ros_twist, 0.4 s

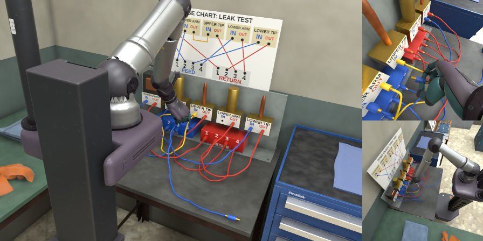R 591 59 136, 40 29 -87, 2 -95 -31, 4, tips 18 33 106, 19 58 108, 7 45 63, -11 43 56, -22 42 51. Base. Camera -553 -469 802, 80 36 -47, 44 -90 5

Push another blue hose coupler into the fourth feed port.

twist: {linear: {x: 0.041, y: -0.004, z: -0.179}, angular: {x: 0.00, y: 0.01, z: -0.01}}
gripper: {position: 0.000}
thumb: {thumb_x: 0.001, thumb_y: 0.018, thumb_z: -0.010}
index: {index_x: 0.002, index_y: -0.014, index_z: -0.010}
middle: {middle_x: 0.000, middle_y: 0.000, middle_z: 0.000}
ring: {ring_x: 0.000, ring_y: 0.000, ring_z: 0.000}
little: {little_x: 0.000, little_y: 0.000, little_z: 0.000}
cmd_vel: {linear: {x: 0.000, y: 0.000}, angular: {z: 0.000}}
